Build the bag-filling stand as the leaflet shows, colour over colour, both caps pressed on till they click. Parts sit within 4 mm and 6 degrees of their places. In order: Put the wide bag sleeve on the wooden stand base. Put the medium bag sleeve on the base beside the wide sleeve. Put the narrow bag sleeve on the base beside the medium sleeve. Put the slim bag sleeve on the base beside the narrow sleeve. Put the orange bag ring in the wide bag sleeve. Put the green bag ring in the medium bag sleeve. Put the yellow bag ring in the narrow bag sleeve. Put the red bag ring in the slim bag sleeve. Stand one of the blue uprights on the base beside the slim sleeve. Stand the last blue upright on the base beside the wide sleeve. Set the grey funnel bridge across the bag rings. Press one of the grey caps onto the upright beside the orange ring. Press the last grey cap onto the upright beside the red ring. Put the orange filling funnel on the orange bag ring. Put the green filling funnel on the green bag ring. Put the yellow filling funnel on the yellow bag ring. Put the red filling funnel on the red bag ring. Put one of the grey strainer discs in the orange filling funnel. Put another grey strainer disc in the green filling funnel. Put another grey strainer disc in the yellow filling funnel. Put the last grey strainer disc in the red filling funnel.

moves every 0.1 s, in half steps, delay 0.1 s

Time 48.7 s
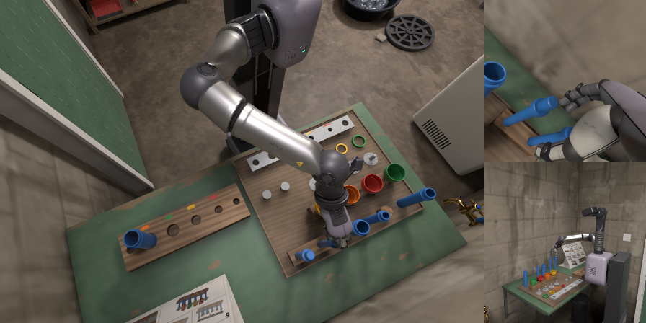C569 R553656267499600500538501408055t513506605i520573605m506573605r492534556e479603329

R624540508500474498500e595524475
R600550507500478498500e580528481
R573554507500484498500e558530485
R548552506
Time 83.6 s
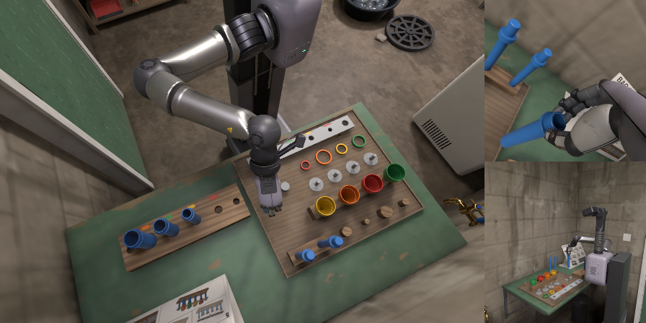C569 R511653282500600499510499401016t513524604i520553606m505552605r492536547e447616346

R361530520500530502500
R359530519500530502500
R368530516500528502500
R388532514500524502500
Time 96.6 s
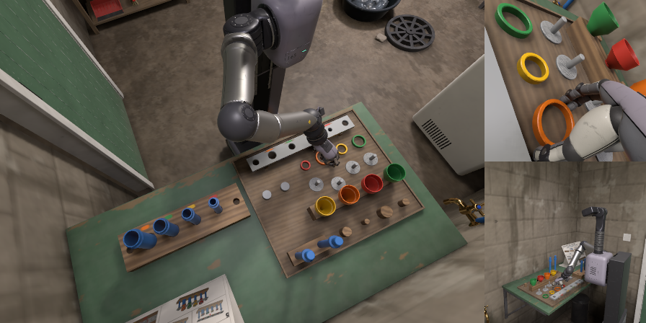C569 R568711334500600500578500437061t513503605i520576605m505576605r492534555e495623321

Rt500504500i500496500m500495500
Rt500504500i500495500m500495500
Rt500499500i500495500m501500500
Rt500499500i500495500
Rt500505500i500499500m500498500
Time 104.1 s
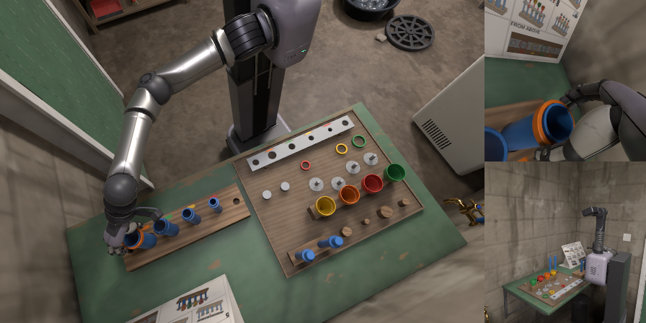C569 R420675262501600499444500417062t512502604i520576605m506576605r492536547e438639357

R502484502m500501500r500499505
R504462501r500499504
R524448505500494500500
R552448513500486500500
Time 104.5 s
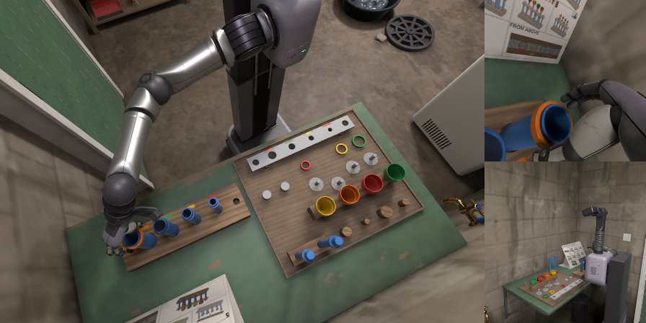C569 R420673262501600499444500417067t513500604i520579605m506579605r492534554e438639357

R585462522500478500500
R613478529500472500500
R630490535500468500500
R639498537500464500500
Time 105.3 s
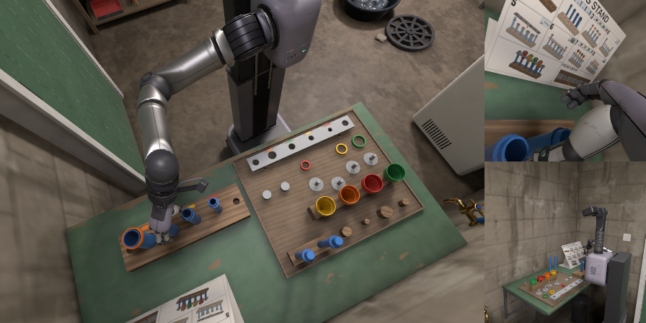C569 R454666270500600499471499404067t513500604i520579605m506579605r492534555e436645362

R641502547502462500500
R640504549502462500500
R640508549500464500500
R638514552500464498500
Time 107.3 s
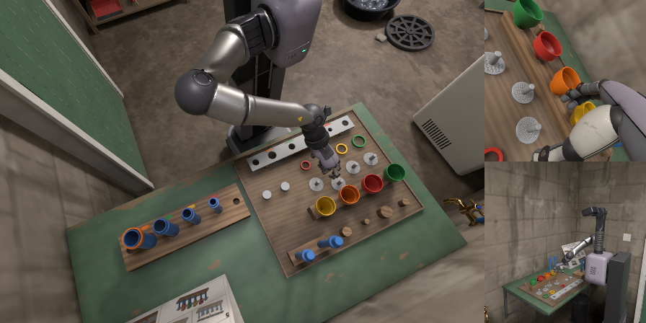C569 R561684318500600500567500426067t513500604i520579605m506579605r492534555e477607328

R617532585500464498500
R615534585500464498500
R613534588500464500500
R609534589500466500500
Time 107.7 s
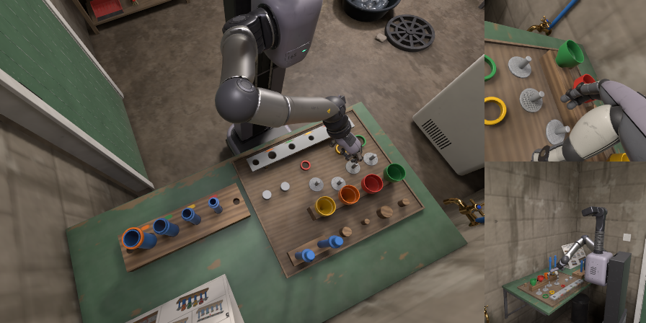C569 R580689331500600500581500441067t513500604i520579605m506579605r492534555e498608324

R600532585500468500500
R583532572500474498500
R563532556500480498500
R543536540500486498500
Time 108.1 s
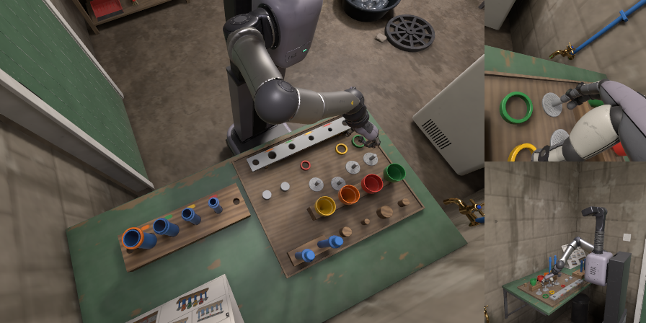C569 R598696345500600500591500458067t513500604i520579605m506579605r492534555e520613326

R526530527500490500500
R513520513
hold
hold
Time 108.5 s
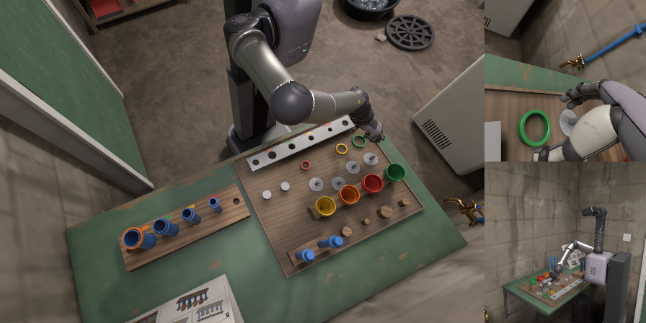C569 R603700350500600500593500463067t513500604i520579605m506579605r492534555e524616327

R500500502
hold
R500502502t500502500i500498500m500497500
R500514502t500505501m500498500
R500530502t500502500m500498500
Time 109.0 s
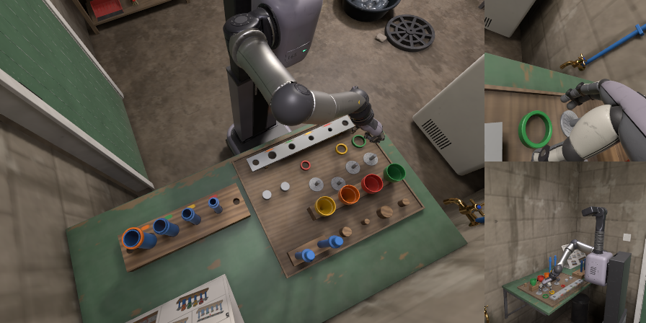C569 R603701350500600500593500463065t513500604i520578605m506578605r492534555e525616327

R500540502t500506500i500497500m500497499
R500544500t500498500i500499500m499500500
R500542500502500498500t500499500m499500500
R500536502i500501500m500501500
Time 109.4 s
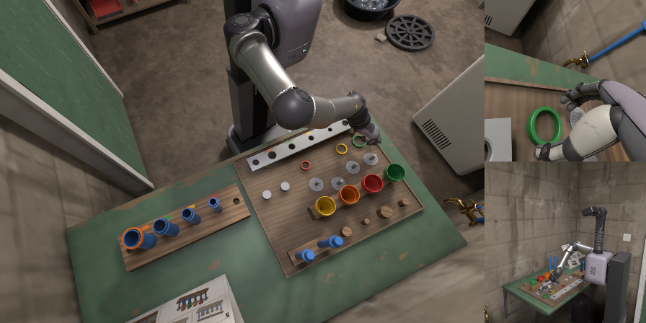C569 R603707349500600500593500463060t513503605i520576605m505576605r492534555e526621327

R500522502
R500512502500500500500
hold
hold
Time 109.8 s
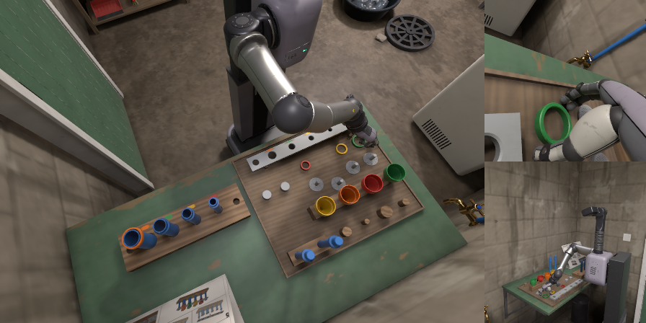C569 R603711350501600501593500463062t513502605i520576605m505577605r492534555e526625327

hold
hold
hold
R498498502
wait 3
Rt500502500i500496500m500496500
Rt500503500i500495500m500495500
Rt500503500i500495500m500495500
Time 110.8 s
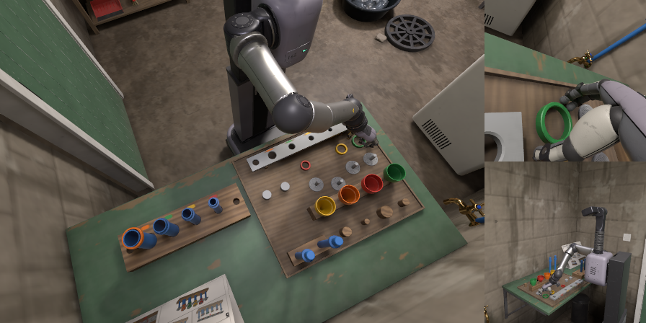C569 R603711350500600501593500463059t513503605i520575605m505575605r492534555e526625327

Rt500503500i500495500m500495500
Rt500503500i500495500m500495500
Rt500503500i500495500m500495500
Rt500503500i500495500m500495500
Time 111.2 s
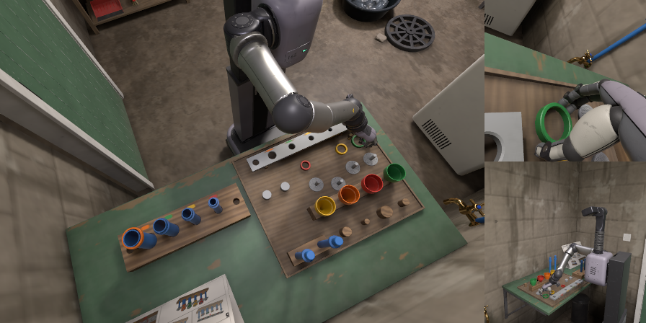C569 R603711350500600501593500463049t513507605i520568605m505569605r492534555e526625327

Rt500504500i500495500m500495500
Rt500499500i500498500m500495500
Rt500504500m500499500
Rt500511499i499496499m500497499r500500498
Rt501519498i499493499m500495498
R500496502i499492499m500493498r500500498
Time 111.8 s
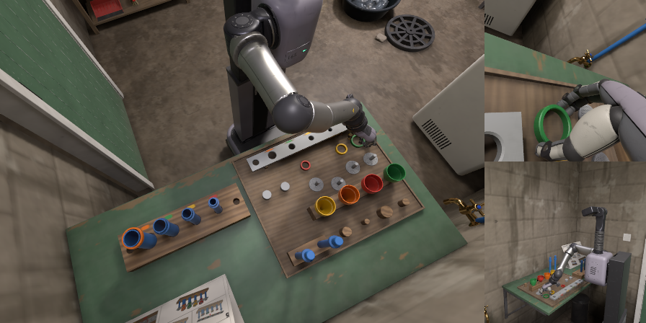C569 R603711350500600501593500463045t513508605i520565605m505565605r492534555e526625327

R500478502t501518498i499490499m500490498r500500498
R498456500i499489498r500500498
R490428494500504500500r500500498
R480410484500508500500t501519497r500500498
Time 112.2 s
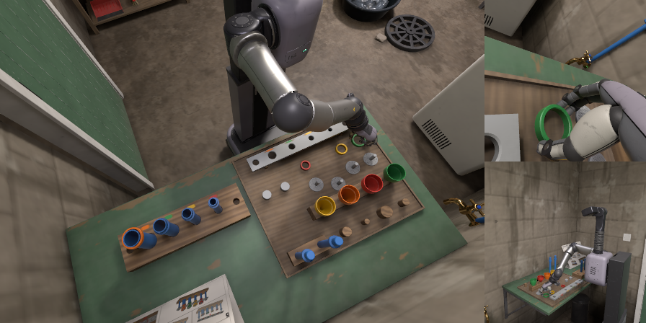C569 R603709350500600501593500463043t513509605i520564605m505565605r492534552e526623327

R455414461500516500500
R430430440500524500500i499491499r500500498
R407448422500530500500
R398458416500534500500r500501498e381474489
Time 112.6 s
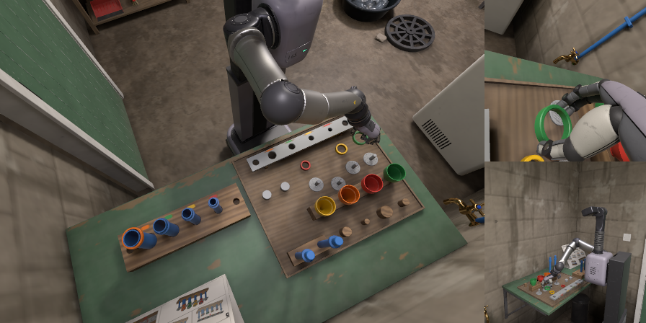C569 R597695344501600501590500456043t513509605i520564605m505564605r492534550e517612325

R391464415500536500500
R390464418500538502500
R388464420500538502500
R387464422498538502500r500501499
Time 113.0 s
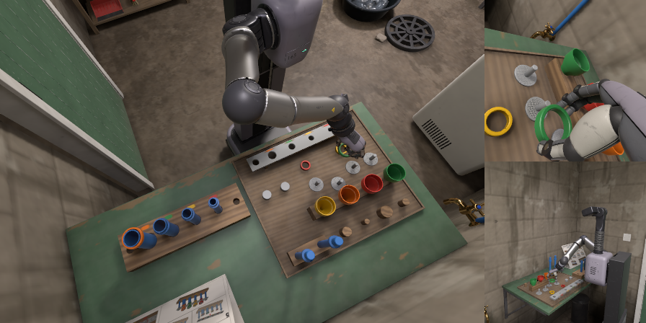C569 R579689330501600501580499439043t513509605i520564605m505564605r492535548e497608324

R385466425498536500500
R384466427500536500500
R380468430500538500500
R381466432500538502500e380530551
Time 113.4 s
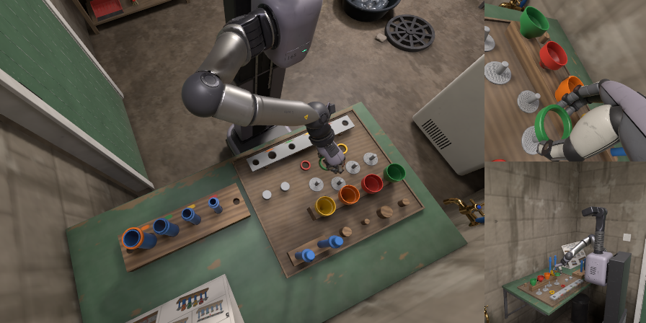C569 R560683317501600500565499424043t513509605i520564605m505564605r492536547e476607329

R380468436500538502500
R378466437500538502500
R376466439500538502500
R375466441500538502500
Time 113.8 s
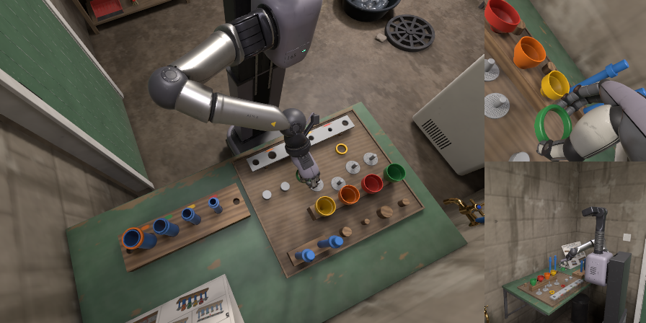C569 R540678305501600500547499412043t513509605i520564605m505564605r492536547e456613338

R375468443500538502500
R374468446500538502500
R372468448500538502500
R370466449498538502500t502519497
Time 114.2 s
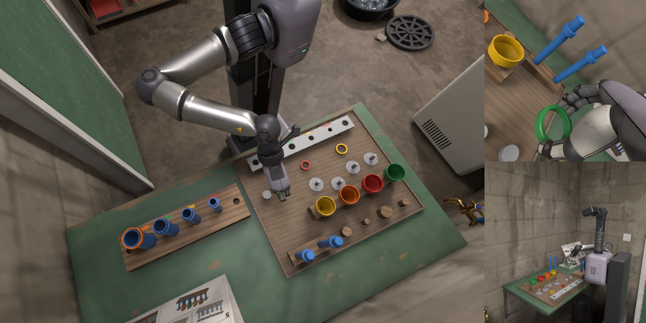C569 R519673296501600500527500404043t513509605i520564606m505564605r492536547e443627349

R369468451498538502500
R367468451498538502500
R365474454500538502500
R362480457500538502500
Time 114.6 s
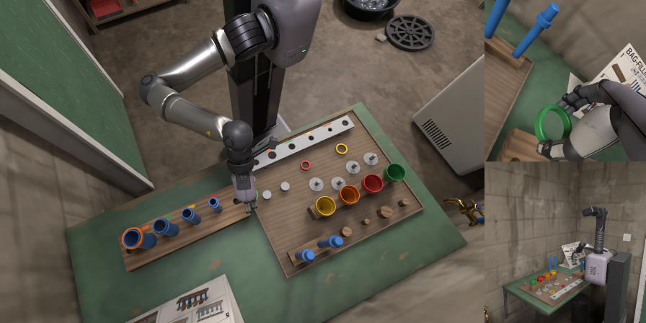C569 R498667287502600500507500400043t513509605i520564606m505564605r492536547e438641357

R360486457500540502500
R360488459500540502500
R360490461498540502500
R361490463498538502500
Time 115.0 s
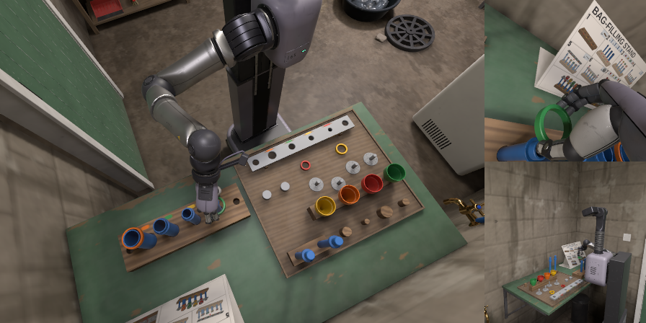C569 R475665280502600500485500401043t513509605i520564606m505564605r492536547e437647361

R361490465498538502500
R364492468500538502500
R381498473500534502500
R404506480498526502500
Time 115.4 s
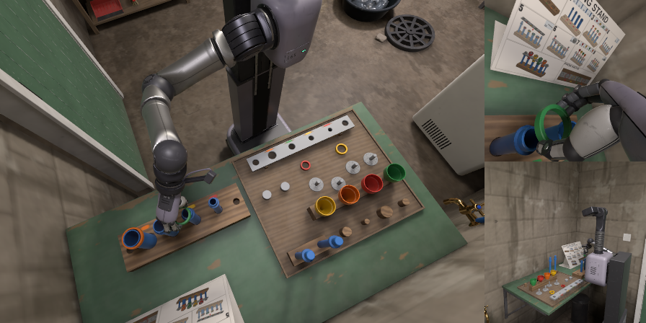C569 R452664274501600500464500407043t513509605i520564606m505564605r492536547e437647363

R433520486498518502500
R459528492498512502500
R481526496
hold
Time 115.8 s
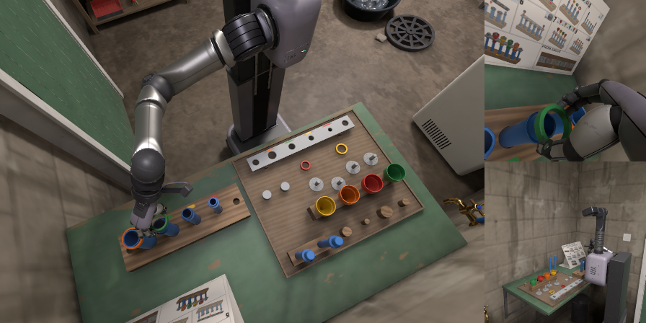C569 R439667271501600500453500412043t513509605i520564606m505564605r492536547e436647363

hold
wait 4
R504496501
hold
hold
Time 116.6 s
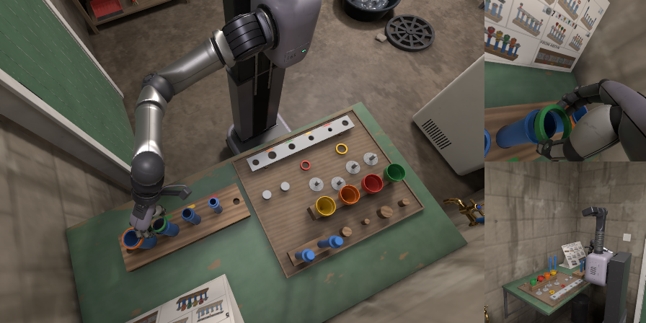C569 R438669271500600499452500412043t513509605i520564606m505564605r492536547e436647363

hold
hold
R502500500500500498500
R503504497
R503508495
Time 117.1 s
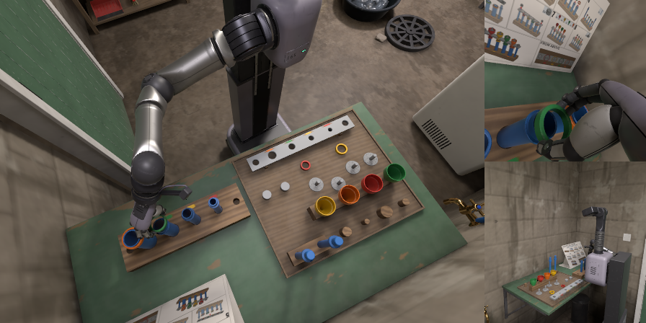C569 R438668271501600499452500412043t513509605i520564606m505564605r492536547e436647363

R503510493500500498500
R501512494
R502514498500500498500
R502514500
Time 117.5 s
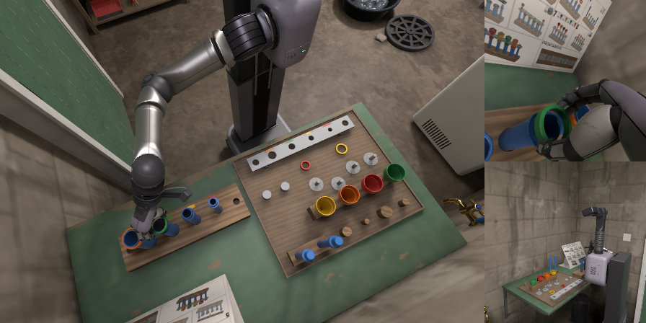C569 R438670270502600499452500412043t513509605i520564606m505564605r492536547e436647363

R502514500
R502514500
R502514502e502510502
R502514502
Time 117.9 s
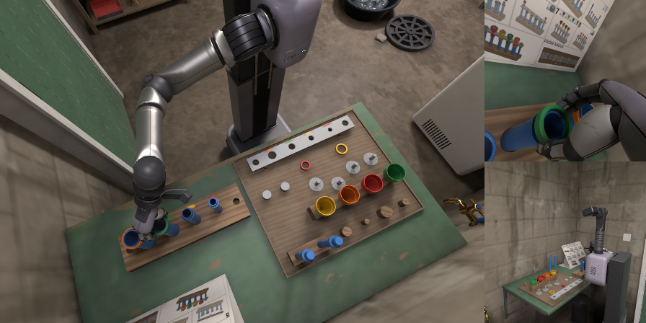C569 R438673269502600499452500412043t513509605i520564606m505564605r492536547e436647363

R502512502
R502510502
hold
hold
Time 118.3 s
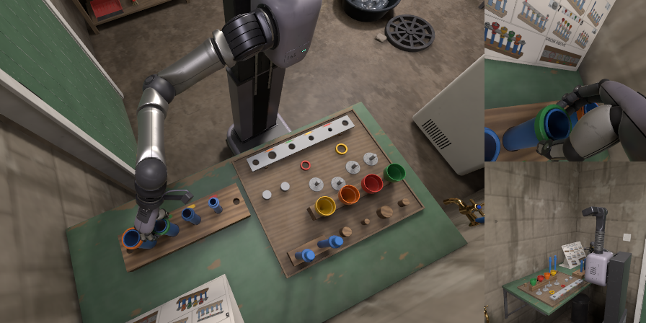C569 R438675270502600499452500412043t513509605i520564606m505564605r492536547e437649363

hold
Rt500509499i499495499m500495499
R502500500t500499500i500499500m500499500
Rt500499500i500502500m500502500
R502498500t500498500i500503500m500503500
Rt500497500i500504500m500504500
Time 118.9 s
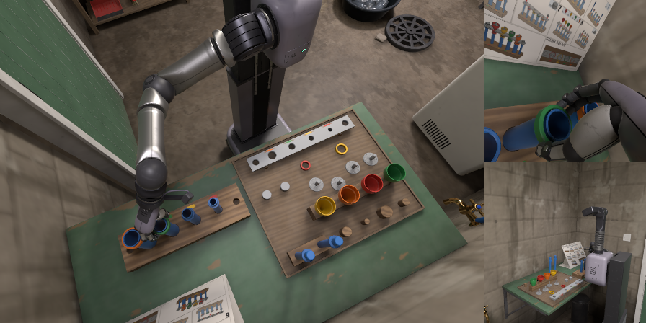C569 R438675270502600499452500412046t513507604i520565606m505565605r492536547e437649363

Rt500493500i500510500m500509500r500499502
Rt500496500r500499504
Rt500499500i500506500r500498505
R502498502r500499505
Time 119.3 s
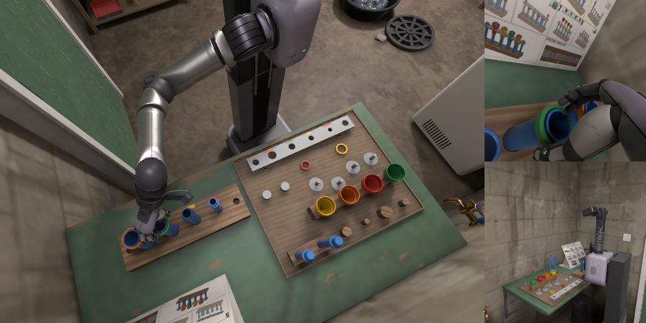C569 R438675269502600499452500412059t513502605i521574606m505573605r492535549e437649363

R502486502r500499504
R505462503498498500500r500500503
R524448507498494500500i499500500
R552448513498486500500
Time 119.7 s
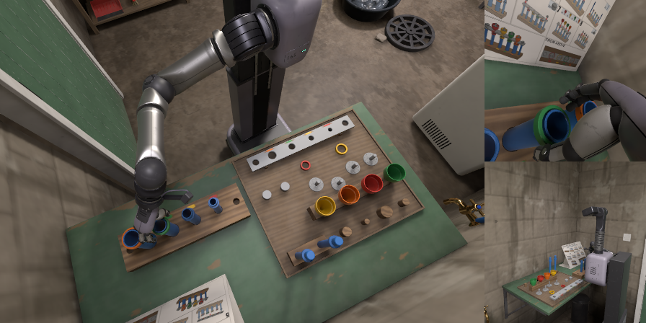C569 R438673270502600499452500412060t513503604i521575606m505575605r492534554e437648363

R586464518500478502500
R612480525500470502500
R632494531500466502500e502502498
R639500535500462500500e503502495
